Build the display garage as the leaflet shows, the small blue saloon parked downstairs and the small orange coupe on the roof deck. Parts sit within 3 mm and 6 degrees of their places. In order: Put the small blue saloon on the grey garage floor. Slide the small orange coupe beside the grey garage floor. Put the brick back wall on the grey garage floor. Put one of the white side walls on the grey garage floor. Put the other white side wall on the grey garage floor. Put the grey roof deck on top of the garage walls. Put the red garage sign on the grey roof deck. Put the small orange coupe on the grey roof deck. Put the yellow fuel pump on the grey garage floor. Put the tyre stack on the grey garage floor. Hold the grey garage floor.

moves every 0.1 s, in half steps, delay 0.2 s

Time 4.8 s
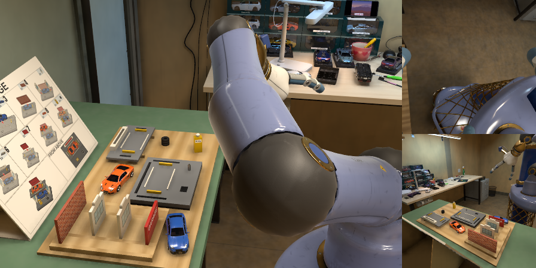C529 R540601448546573550573500432142t500418647i571541647m429541647e519564337

hold
B499499500
B498495500
B496490500
B495486500
B493481500
B491476499
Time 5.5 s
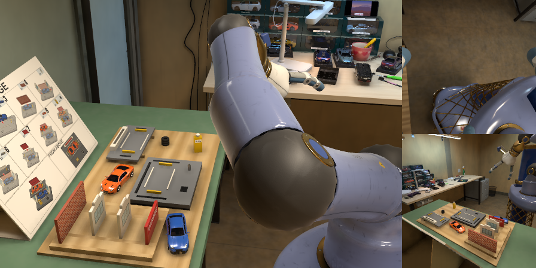C529 R541601451546573550573500432142t500418647i571541647m429541647e520564339

B488472499
B487468499
B486464500
B484461500
B483458499
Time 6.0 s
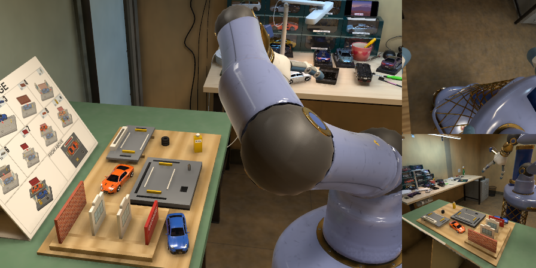C529 R544601466546573550573500432142t500418647i571541647m429541647e522564353

B482455499
B481452499
B480450499
B479449499
B479449499
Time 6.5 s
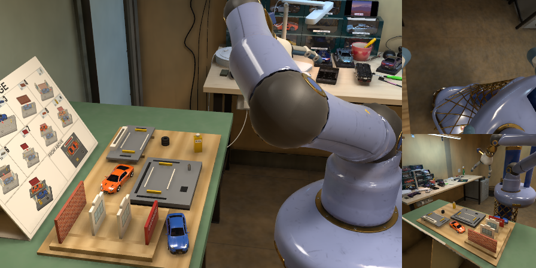C529 R549601491546573550573500432142t500418647i571541647m429541647e527564377

B480449499
B479448499
B479449499
B480450500
B481450500
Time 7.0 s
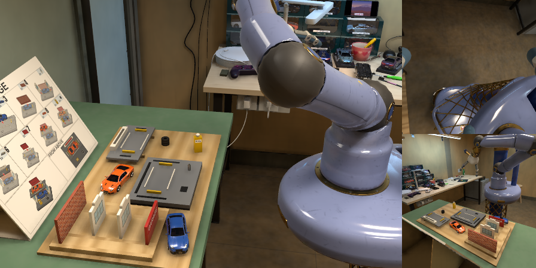C529 R556601519546573549573500431142t500418647i571541647m429541647e533564405

B481453499
B482455499
B483458499
B485461499
B486465499
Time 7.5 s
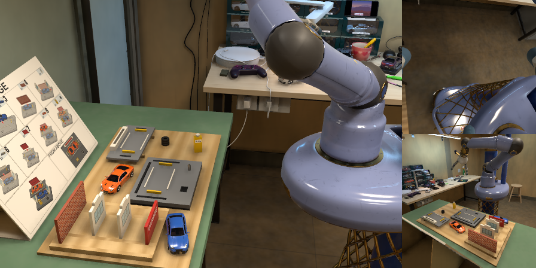C529 R561601546546574549573500431142t500418647i571541647m429541647e539564432

B487469500
B489473500
B491477500
B493482500
B495487500
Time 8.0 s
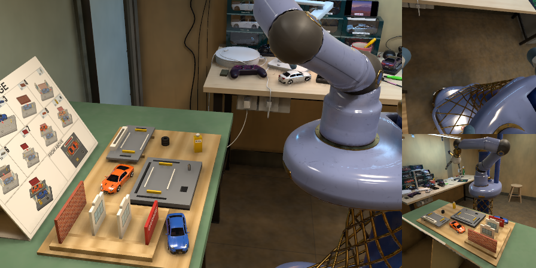C529 R565601563547574549572500431142t500418647i571541647m429541647e543564451

B497492499
hold
hold
hold
hold
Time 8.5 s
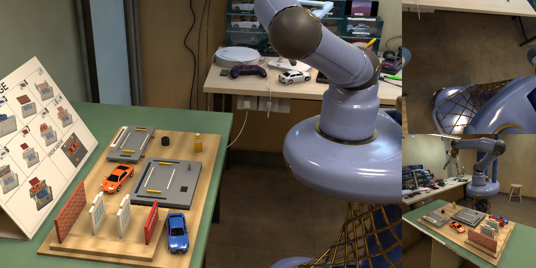C529 R566601569547574549572500431142t500418647i571541647m429541647e544564458

R498500501500498500500
R490500500498494501500
R480500500498486504500
R470498501497478505500
R460498501495472507500
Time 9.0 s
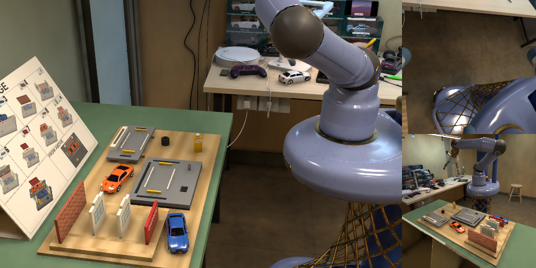C529 R565601569545574550574500433142t500418647i571541647m429541647e544563457

R449498499493464508500
R438498495493458511500
R427496488493450513500
R418494483493446513500
R409492475494440515500
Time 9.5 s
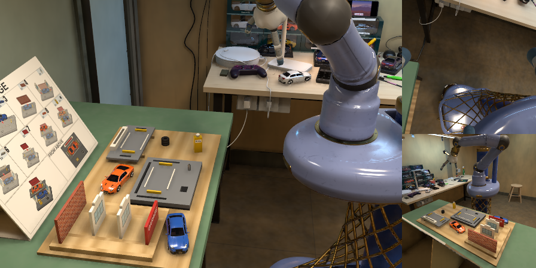C529 R551601568522579556591503459142t500418647i571541647m429541647e555555454

R402490465494436518500
R399488455494432518500
R394488446494428518500
R393488434495428519500
R396488422495428519500
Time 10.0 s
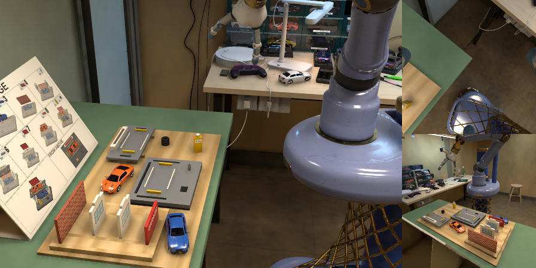C529 R525598559479583552598515514142t500418647i571541647m429541647e578541457

R398488412495428519500
R401492402496428521500
R408500395496430521500
R416508386496434518500
R425516378497438515500
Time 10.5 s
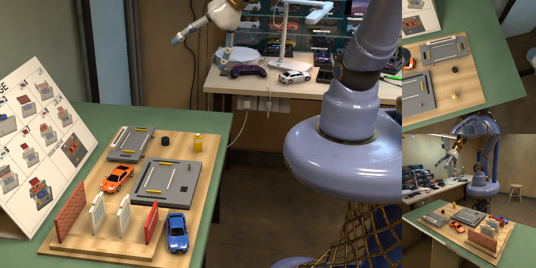C529 R497596535441578522566530568142t500418647i571541647m429541647e597527475

R429526367494444515500e476472618
R432532358484460515500e452480614
R428530346459494512500
R425518345422542505500
R431504363391584494500
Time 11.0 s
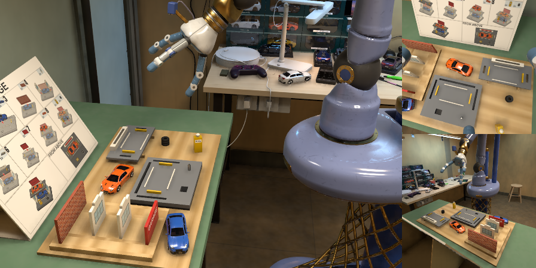C529 R478602501429569487526543586142t500418647i571541647m429541647e595518503

R445496393380608482500e419514523
R458496416385614476500
R468506426394618471500
R470516435415614470500
R470524442445596472500
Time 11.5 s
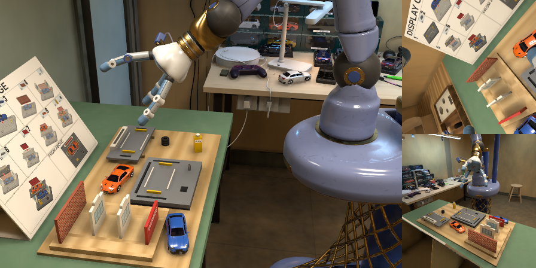C529 R463604471424564488565573479142t500418647i571541647m429541647e573521515

R472530448475576474500
R483534455494560477500e410560436
R497540457507550477500e426562421
R514542456513544477500
R531544455517540476500
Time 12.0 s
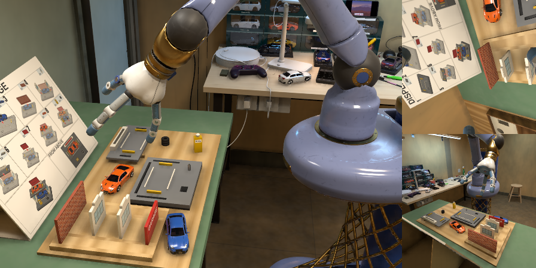C529 R457611458443581517536543417142t500418647i571541647m429541647e547533507

R542542457518536478500
R550538456520532480500
R555532457521528481500
R558526460519524482500
R556520464519520485500e503550432
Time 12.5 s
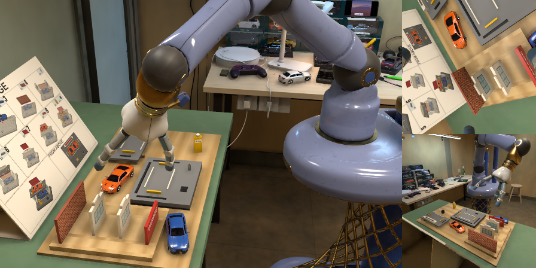C529 R468622447471585545516550415142t500418647i571541647m429541647e534551485

R552518469517516486500e509544440
R546514474515512490500
R538510480512510493500
R530506487509508493500
R520502490506506495500
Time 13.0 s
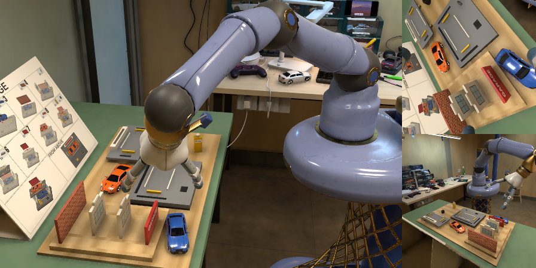C529 R482627439488579561510562422142t500418647i571541647m429541647e534563469

R509502495
hold
hold
hold
hold
R500474500t500505500i496498500m504498500
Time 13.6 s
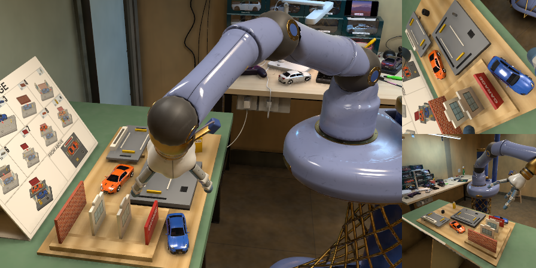C529 R486628437493577564509564424142t500418647i571541647m429541647e535567465

R501450502t500511500i491495500m509495500
R504432499500498500500t500512500i490494500m510494500
R507432499t500510500i491495500m509495500
R510466497t500507500i491495500m509495500
R510510497500498500500t500505500i491495500m509495500
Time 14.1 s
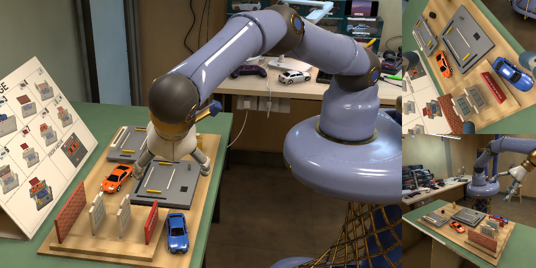C529 R486617437492577563509564424125t500430647i561535647m439535647e537564465

R508536497t500505500i491495500m509495500
R504542499t500506500i491495500m509494500
R503544500t500507500i491494500m509494500
R502544499t500508500i491494500m510494500
R502544499t500508500i490494500m510495500
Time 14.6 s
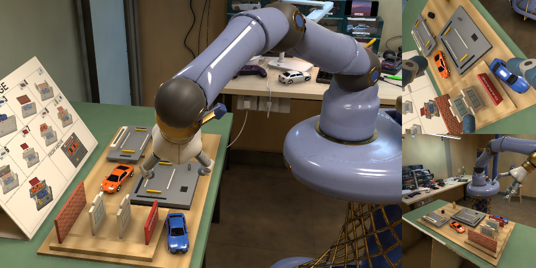C529 R488621437491577564510564424099t500439647i548528647m452528647e537563465

R500544500t500508500i490494500m510495500
R501544502t500508500i495498500m505498500
R500542500t500508500i495498500m504497500
R500542500t500511500
R500544500t500506499i489494498m511494498
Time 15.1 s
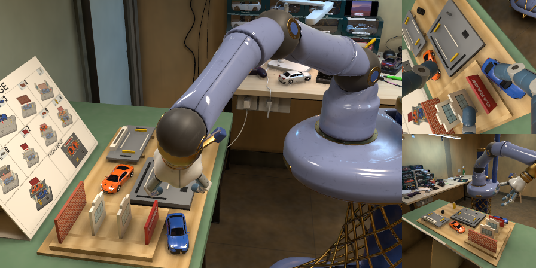C529 R488633437492577564510564424073t500451647i536521647m464521647e535566465

R500544500t500501500i499499500m501499500
R500542500500498500500t500504499i497498499m503498499
R500544500t500502500i504502500m496502500
R500542500
R500540500
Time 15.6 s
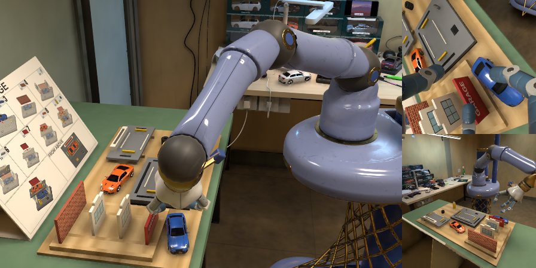C529 R488645437491577564511564424059t500460646i531518646m469518646e534571464

R500536500
R500522500
hold
hold
hold
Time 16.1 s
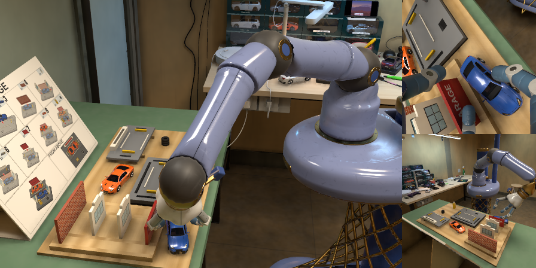C529 R488653437491577564511564424062t500461646i534520646m466519646e532576462

hold
R500510503500502500500
R501520504
R501526507
R500528510
R499524508
R501520507
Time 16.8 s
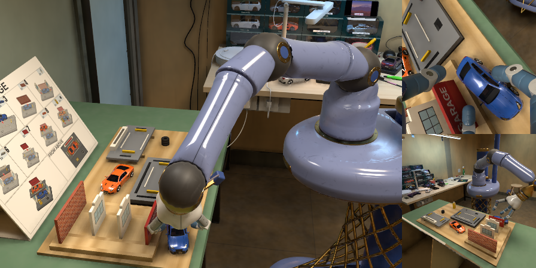C529 R488657438492577564510564424062t500461646i534520646m466519646e531578463

R504512505
R507506505
R510502503
R510500503
R510500503
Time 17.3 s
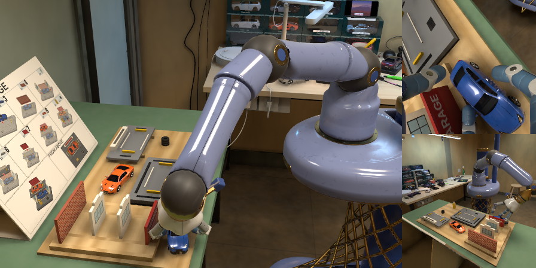C529 R489661439492577564510564424062t500461646i534520646m466519646e531578463

R507500502
hold
R500500500m501501500
R496502498m502501501
R493506498
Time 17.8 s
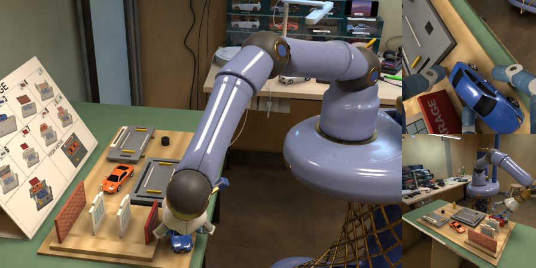C529 R491662440492577564510564424063t500461646i534520646m465519646e531577464

R496508498
R500508500m500499500
R500504500
hold
hold
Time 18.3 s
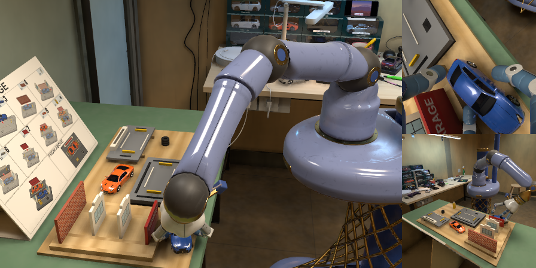C529 R490663439492577564510564424062t500461646i534520646m467520647e531579463

hold
R498500501498498501500t500505500i496497500m505497499
Rt500511500i491495500
R498500501500496500500m505497500
R497500500t500505500i496498500m504498500
Rm501500500
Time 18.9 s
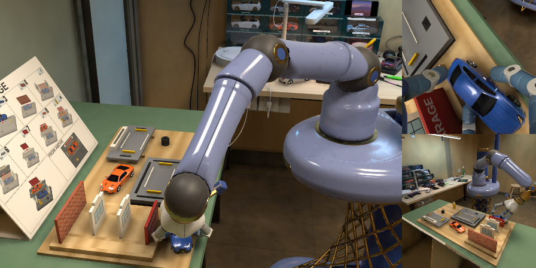C529 R490663439491577563510564424054t500465647i531518646m469518646e531578463

Rt500502499i495497498m505498498
Rt500505498i492496497m508496497
Ri492496497
Rt500504499i491496498m508496498
hold
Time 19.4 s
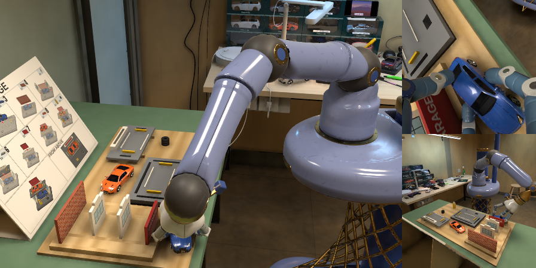C529 R489663439490577563512564424045t500473646i527514646m471516646e531578463

hold
Rt500501500
hold
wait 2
R501474502
R500448503499496498500
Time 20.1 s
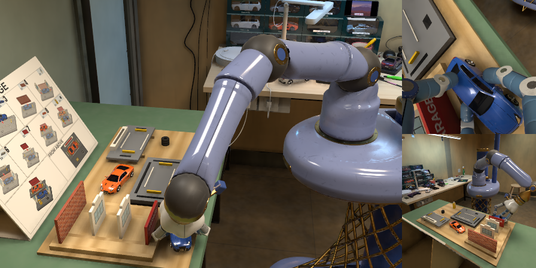C529 R489663439490577563512564424040t500477645i526512646m471514646e531578463

R497422510500484500500
R496412518500472500500
R496422524500460500500
R497444528500454500500
R493464531501450502500
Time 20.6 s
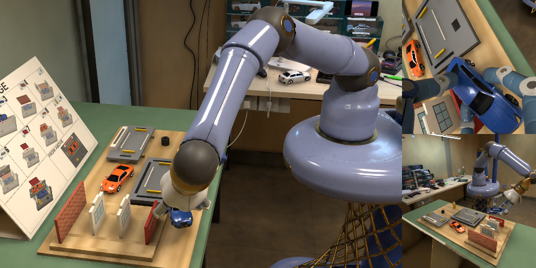C529 R488646442478577560526563427040t500477645i526512646m471514646e535561470

R493474531500448503500
R493484531498450501500
R492490532500450500500
R491494530500450500500
R493496531500450500500
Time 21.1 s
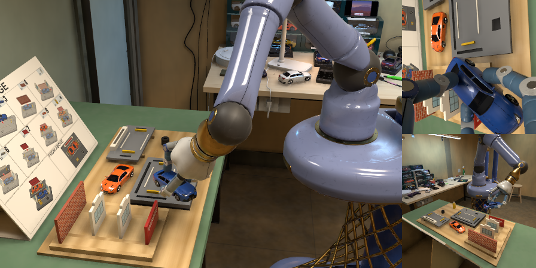C529 R485640450453577543555564446040t500477645i526512646m471514646e542544484

R492500532500450500500
R492502532498450501500e526464553
R492504532498450501500e526468553
R490506533498448501500
R490508533500448500500
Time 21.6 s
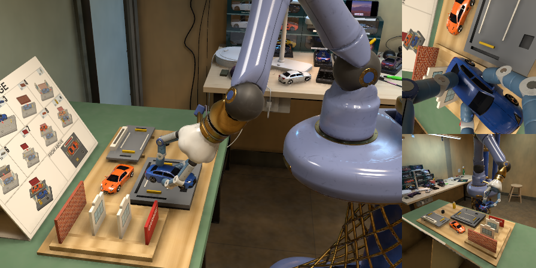C529 R483640457439577520572564473040t500477645i526512646m471514646e547535494

R490508533500450500500
R490510533498450501500
R490510533498450501500
R489510534498448501500
R487512533498448501500
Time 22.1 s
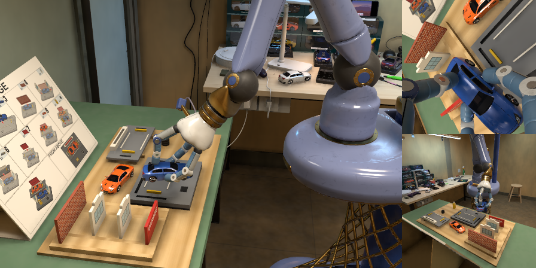C529 R481643464436576490576565508040t500477645i526512646m471514646e553530506

R487512533498450501500
R486510534498450501500
R485510532498448501500
R483510534498448501500
R483508534497448502500
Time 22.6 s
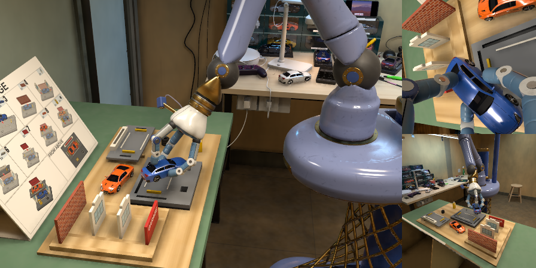C529 R479646472448577463564564542040t500477645i526512646m471514646e549533528

R482508532497450502500
R482510532497450502500
R482514532497448500500
R483518531497450500500
R485524530498452501500
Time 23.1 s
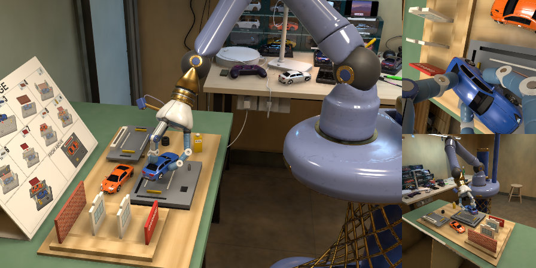C529 R476649479470576442538565566040t500477645i526512646m471514646e545548554

R489528521498464501500
R494530515500476500500
R498520507500488500500
R498508501
hold
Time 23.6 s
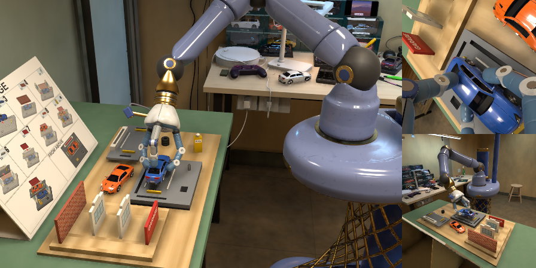C529 R474656485491575434514566574040t500477645i526512646m471514646e539565563

hold
R504506499
R508514497501502502500
R506518498
R503516500
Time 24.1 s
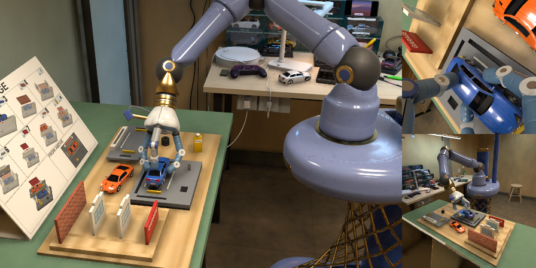C529 R474657485491575434513566574040t500477645i526512646m471514646e538567564

R501510502
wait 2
Rt500499500i493499498m508499498
R500498500t500494501i498502499m504501499
R500496500t500489502i503505500m499504500
R500494500t500489502i504506501m498504501
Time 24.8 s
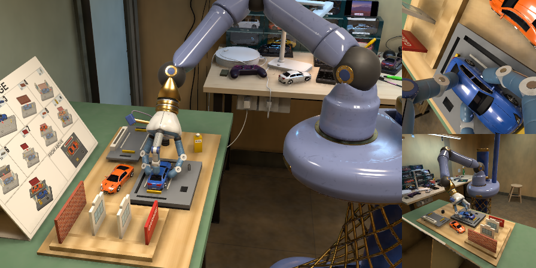C529 R475660485490575435513566574040t500477645i526512646m471513646e538568564

Ri504505501m498504501
hold
Rm499501500
hold
R500496500t500497500i502501500m498500500
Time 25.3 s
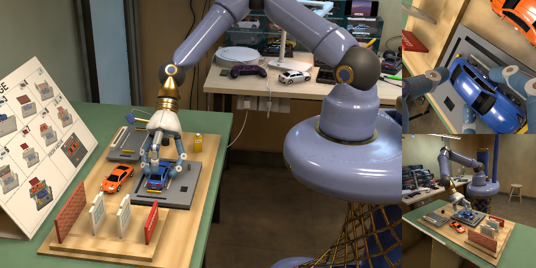C529 R475659485490575435513566574056t500465647i531518647m469518647e538567564

R500478503502498499500t500492500i506503500m493503500
R495458509506496498500t500489500i509505500m491505500
R476450511520488497500
R457452506538480496500
R442462497548476493500
R438472495551476493500e444490386
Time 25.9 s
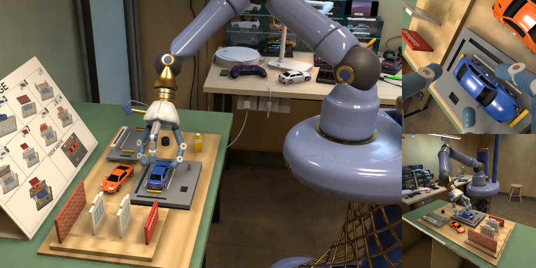C529 R473652487493579439511561578074t500455647i539522647m461522647e538561559

R438482495551476493500e442514390
R439492494552474495500e440532387
R441510493552474495500
R447528493549476495500
R464542496536484497500
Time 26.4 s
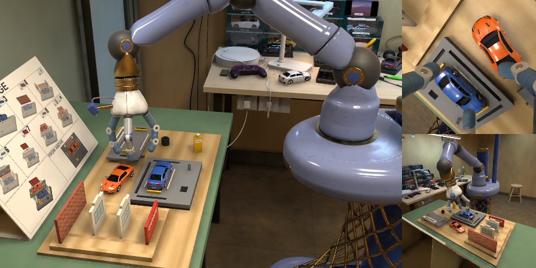C529 R458646487508597478493523597077t500453647i540523647m460523647e525560532

R482546496518492501500
R496530501
R498512501503500500500
hold
hold
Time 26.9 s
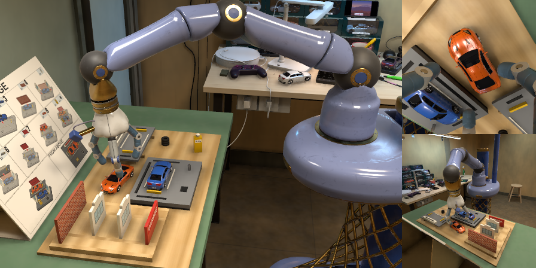C529 R450655487511599503482499598077t500453647i540523647m460523647e516573515

R500514500
R501528502
R500536503
R498536501
R500532500
